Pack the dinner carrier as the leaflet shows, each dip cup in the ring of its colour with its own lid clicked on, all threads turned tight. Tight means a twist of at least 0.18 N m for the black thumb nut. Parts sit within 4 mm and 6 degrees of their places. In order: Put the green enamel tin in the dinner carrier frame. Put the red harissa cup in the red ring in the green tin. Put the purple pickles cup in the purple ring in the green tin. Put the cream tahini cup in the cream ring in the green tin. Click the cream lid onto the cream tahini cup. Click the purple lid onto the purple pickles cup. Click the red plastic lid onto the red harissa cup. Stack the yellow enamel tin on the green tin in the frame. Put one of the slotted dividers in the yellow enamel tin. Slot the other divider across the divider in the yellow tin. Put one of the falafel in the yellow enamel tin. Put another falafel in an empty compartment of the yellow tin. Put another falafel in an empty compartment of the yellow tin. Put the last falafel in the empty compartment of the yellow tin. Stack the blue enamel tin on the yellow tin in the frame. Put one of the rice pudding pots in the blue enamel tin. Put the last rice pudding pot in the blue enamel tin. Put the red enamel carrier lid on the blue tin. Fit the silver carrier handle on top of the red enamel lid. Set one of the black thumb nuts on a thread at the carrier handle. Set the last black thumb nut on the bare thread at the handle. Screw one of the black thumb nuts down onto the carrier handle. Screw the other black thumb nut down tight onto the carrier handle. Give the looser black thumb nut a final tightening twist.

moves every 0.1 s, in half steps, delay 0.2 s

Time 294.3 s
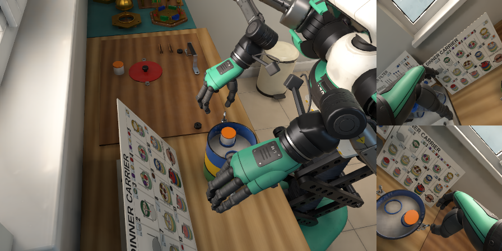C548 R523650404501600498405501469048t515516624i524578625m507578625r490540565l478540558e545604498 L529624323501600500598499519096t515512623i521394624m504394625r487393622l472396602e616626300

R450562560500506500500e512536551
R468586541502504501500e506534532
R485604521e498538513
R495604506l501499500e493540502
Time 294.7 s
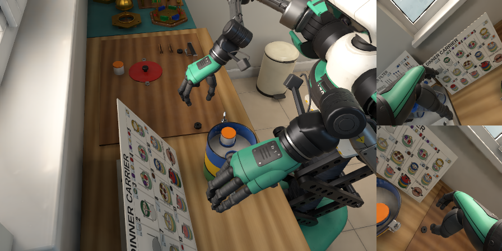C548 R512660418502600498404501474048t515516624i524578625m506578625r490540566l478540559e548611511 L529624323501600499598499519096t515512623i521394624m504394625r487393622l472396602e616626300

R502594501e491542496
R501566498e494528495
R502538501e497514498
hold
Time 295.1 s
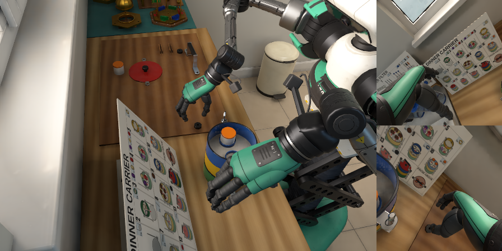C548 R510679420501600499403501474048t515516624i524578625m506578625r490540566l479539559e547619512 L529624322501600500598499519096t515512623i521394624m504394625r487393622l472396602e616626300

hold
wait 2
B503501500
B509503499
B517506498
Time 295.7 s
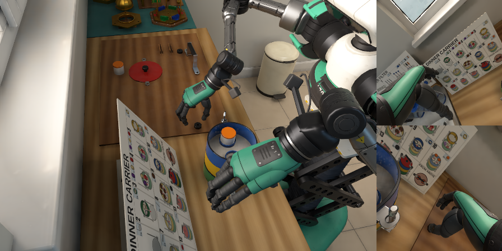C548 R510682420501600499403501474048t515516624i524578625m506578625r490540566l479539559e546620512 L529624323501600499598499519096t515512623i521394624m504394625r487393622l472396602e615626300

B521507498
R495504496 B518506498
hold
hold
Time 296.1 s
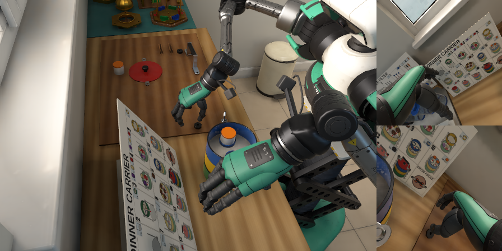C548 R507682418501600498403500474048t515516624i524578625m506578625r490540566l479539559e542620510 L525624321500600499598500518096t515512623i521394624m504394625r487393622l472396602e610626297

hold
hold
hold
hold
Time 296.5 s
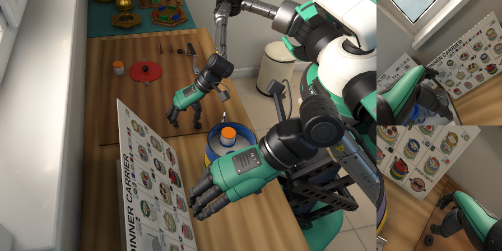C548 R503682417501600499403501475048t515516624i524578625m506578625r490540566l479539559e540620509 L522624319501600499598499518096t515512623i521394624m504394625r487393622l472396602e608626296

hold
hold
hold
hold
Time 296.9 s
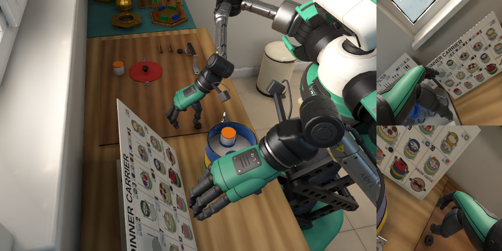C548 R503682417501600499403501475048t515516624i524578625m506578625r490540566l479539559e540621509 L521625319501600500598499518096t515512623i521394624m504394625r487393622l472396602e608626296

R498500503
R484500518500502500500t500497500i500503500m500503500
R469500539500504500500
R451500563500508500500
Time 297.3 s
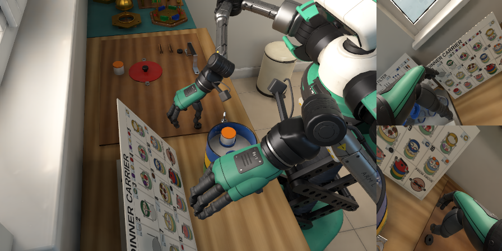C548 R503682417501600499403501475048t515516624i524578625m506578625r490540566l479539559e540621509 L521624319501600499598499518096t515512623i521394624m504394625r487393622l472396602e608626296

R439500579500508500500
R432498586500510500500e530502544
R429498587500510500500e529500541
R429498587500510500500e525500533
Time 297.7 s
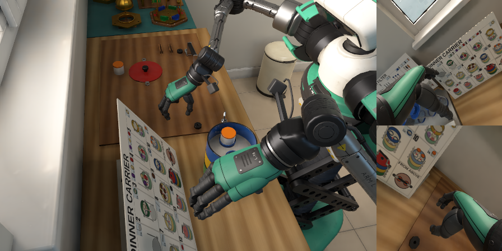C548 R496682426501600499402501478053t515513624i524581625m507581625r490540566l479539559e544622516 L521624319501600500598499518096t515512623i521394624m504394625r487393622l472396602e608626296

R430502588500508500500e521506528
R432500586500510500500
R430500588500510500500
R432500586500510500500
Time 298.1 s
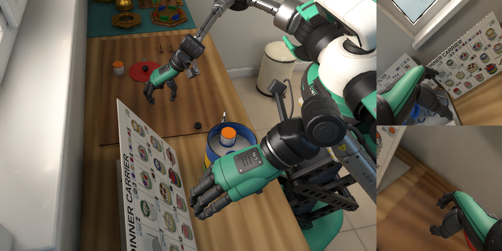C548 R480682445501600498401501485053t515513624i524581625m507581625r490540566l479539559e549622523 L521624319501600499598499518096t515512623i521394624m504394625r487393622l472396602e608626296

R430500588500510500500
R432498586500510500500e500498500
R430500588500510500500
R432498586502508501500
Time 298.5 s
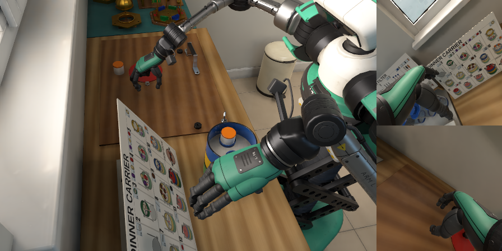C548 R466682462502600498400501492053t515513624i524581625m507581625r490540566l479539559e551624525 L521624319501600499598499518096t515512623i521394624m504394625r487393622l472396602e608626296

R430500588502510501500
R432500586500510500500
R432500586500510500500
R432500586502510501500
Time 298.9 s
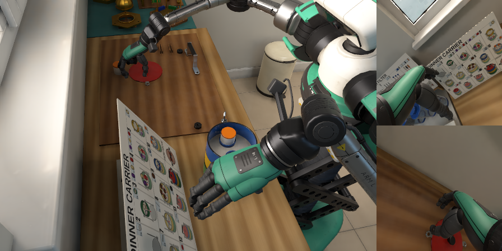C548 R452682480502600498400502498053t515513624i524581625m507581625r490540566l479539559e549625524 L521624319501600499598499518096t515512623i521394624m504394625r487393622l472396602e608626296

R431498583500510503500
R442500569
R458498551502506501500
R477498528
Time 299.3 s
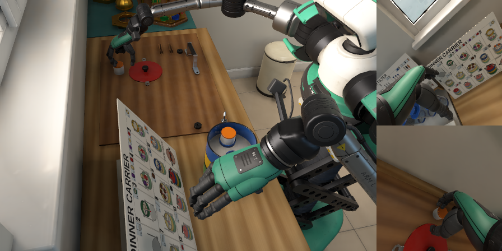C548 R438682497502600498400502505053t515513624i524581625m507581625r490540566l479539559e544627517 L521624319501600499598499518096t515512623i521394624m504394625r487393622l472396602e608626296

hold
hold
R500500500500500500500
R500500500
